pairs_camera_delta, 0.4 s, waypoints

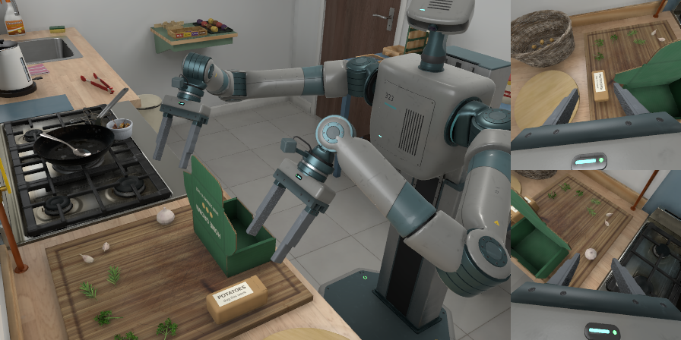R -228 -27 1189, -29 96 0, -87 -26 42, 77. L 21 147 901, -53 84 14, -51 -45 73, 86. Base. Camera 1686, 1 -85 -52

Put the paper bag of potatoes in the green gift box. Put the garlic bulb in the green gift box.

R: position x=-2 y=+66 z=+29 rotation rx=+0.1 ry=+0.0 rz=-0.1 | L: position x=-7 y=+62 z=+37 | base forward=+0 left=+0 turn_left=+0.0
